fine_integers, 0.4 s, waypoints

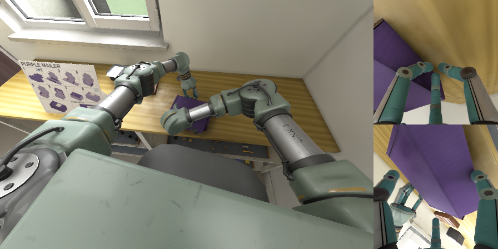R 471 122 96, 68 -3 -73, -33 88 -34, 142, tips 0 -80 147, 68 40 148, -70 40 146. L 650 121 57, -1 -35 -94, 100 -1 -1, 13, tips 0 15 147, 12 -7 147, -12 -7 146. Base. Head 15 59. Camera 93 19 659, 49 13 -86, 26 -97 0
47117,12165,9552,-5763,23429,-2641,14210,0,-8025,14653,6826,3968,14785,-6976,4012,14645,64957,12051,5727,20371,20309,-3765,1302,0,1462,14668,1247,-749,14659,-1236,-731,14631,0,0,0,2615,10317

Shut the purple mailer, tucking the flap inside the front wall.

44057,12394,11832,-5644,23430,-2732,14210,0,-8187,14660,7245,4195,14587,-7096,4099,14655,64980,12078,5735,20354,20304,-3756,1347,0,1477,14597,1318,-738,14655,-1256,-725,14627,-19,2,3,2595,10319
